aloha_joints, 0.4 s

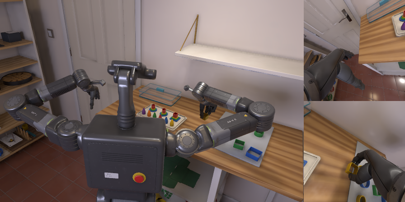R joints 134 69 -122 121 67 -89 91, 445 -372 96, 0 0 -100, 74 -67 0, 31, tips 15 23 124, 23 69 125, 6 69 125, -10 43 56, -22 42 51. L joints 104 68 -78 123 74 -84 55, 446 271 136, 0 0 -100, -100 0 0, 96, tips 15 12 123, 21 -106 124, 4 -106 125, -13 -107 122, -28 -104 102. Torso joints 252. Base. Camera -617 -131 758, 87 5 -49, 8 -100 2
[1.807, 1.191, -1.354, 2.154, 1.291, -1.471, 0.957, 1.00, 0.015, 0.012, 0.123, 0.021, -0.106, 0.124, 0.004, -0.106, 0.125, -0.013, -0.107, 0.122, -0.028, -0.104, 0.102, 2.337, 1.209, -2.123, 2.115, 1.171, -1.550, 1.589, 0.33, 0.015, 0.023, 0.124, 0.023, 0.069, 0.125, 0.006, 0.069, 0.125, -0.010, 0.043, 0.056, -0.022, 0.042, 0.051, 0.252, 0.000, 0.000, 0.000]

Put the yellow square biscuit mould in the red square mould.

[1.806, 1.192, -1.354, 2.154, 1.291, -1.469, 0.957, 1.00, 0.015, 0.012, 0.123, 0.021, -0.106, 0.124, 0.004, -0.106, 0.125, -0.013, -0.107, 0.122, -0.028, -0.104, 0.102, 2.225, 0.868, -2.046, 2.025, 1.245, -1.478, 1.728, 0.17, 0.015, 0.037, 0.121, 0.023, 0.061, 0.123, 0.006, 0.063, 0.124, -0.010, 0.043, 0.056, -0.021, 0.041, 0.052, 0.253, 0.000, 0.000, 0.000]
